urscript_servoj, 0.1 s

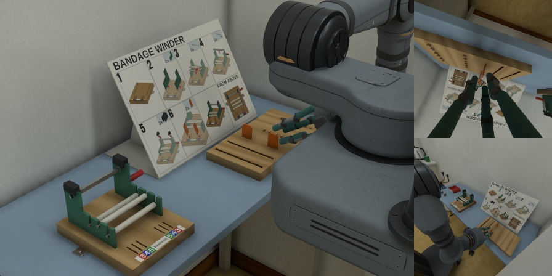R joints 6 86 81 93 -80 -65 -34, 442 -364 80, 82 1 -58, -50 50 -71, 27. Torso joints 830. Base. Camera -183 723 766, 54 -68 -49, -78 -62 0
servoj([0.1060, 1.5090, 1.4102, 1.6175, -1.3968, -1.1305, -0.5993])
rq_move(202)
set_torso([0.830])
set_base([0.000, 0.000, 0.0000])

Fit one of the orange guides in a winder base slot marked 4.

servoj([0.1010, 1.4722, 1.4674, 1.5641, -1.3528, -1.1239, -0.6068])
set_base([0.000, 0.000, -0.0001])
